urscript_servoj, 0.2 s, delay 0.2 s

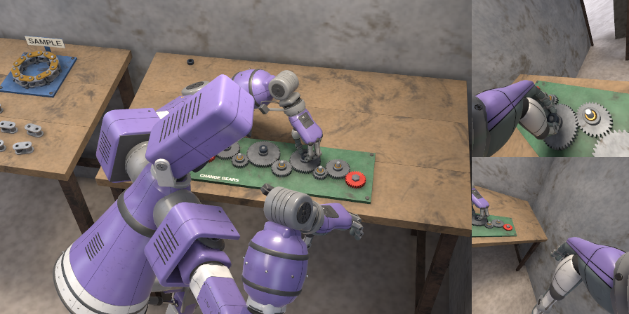R joints 84 102 8 118 111 -102 30, 320 -364 307, 0 0 -100, 100 0 0, 96, tips 15 -12 123, 21 106 124, 4 106 125, -13 107 122. L joints 102 35 -52 97 88 -81 -23, 537 57 54, 0 0 -100, -23 97 0, 17, tips 16 -30 124, 24 -62 126, 6 -62 125, -10 -43 56. Torso joints 298. Base. Camera -134 -956 1390, 27 61 -74, 88 -47 -6
servoj([1.4588, 1.7871, 0.1474, 2.0663, 1.9357, -1.7763, 0.5266]) # right
rq_move(0) # right
set_thumb([0.015, -0.012, 0.123]) # right
set_index([0.021, 0.106, 0.124]) # right
set_middle([0.004, 0.106, 0.125]) # right
set_ring([-0.013, 0.107, 0.122]) # right
servoj([1.7748, 0.6148, -0.9159, 1.6960, 1.5278, -1.4057, -0.3935]) # left
rq_move(210) # left
set_thumb([0.016, -0.030, 0.124]) # left
set_index([0.024, -0.062, 0.126]) # left
set_middle([0.006, -0.062, 0.125]) # left
set_ring([-0.010, -0.043, 0.056]) # left
set_torso([0.298])
set_base([0.000, 0.000, 0.0000])

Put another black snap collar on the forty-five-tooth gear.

servoj([1.4576, 1.7883, 0.1485, 2.0668, 1.9365, -1.7755, 0.5271]) # right
servoj([1.7603, 0.6325, -0.8900, 1.7018, 1.5523, -1.3894, -0.4102]) # left
rq_move(200) # left
set_thumb([0.016, -0.027, 0.124]) # left
set_index([0.024, -0.064, 0.126]) # left
set_middle([0.006, -0.064, 0.125]) # left
